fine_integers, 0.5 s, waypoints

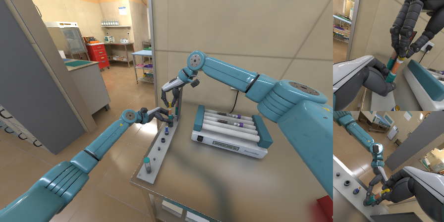R 619 -111 154, -1 -1 -100, 44 90 -1, 5, tips 14 36 125, 25 55 126, 7 56 126. L 618 -118 59, -28 -86 -42, -95 31 0, 11, tips 15 -33 124, 21 -57 125, 3 -61 125. Base. Head -10 36. Camera 173 -16 449, 79 -14 -59, -17 -99 0
61868,-11135,15395,-7061,-30572,175,456,1411,3591,12524,2452,5466,12591,684,5629,12637,61764,-11836,5871,12296,-16997,7847,1149,1498,-3274,12358,2120,-5702,12468,340,-6143,12461,0,0,0,-1730,6369

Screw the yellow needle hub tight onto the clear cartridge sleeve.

61872,-11056,15284,-20911,-23409,74,0,1601,4808,12227,2323,5244,12443,580,4946,12355,61946,-11319,5788,12362,-16986,7842,9,1365,-3995,12151,2052,-5308,12351,378,-5445,12158,-8,24,-1,-1725,6366
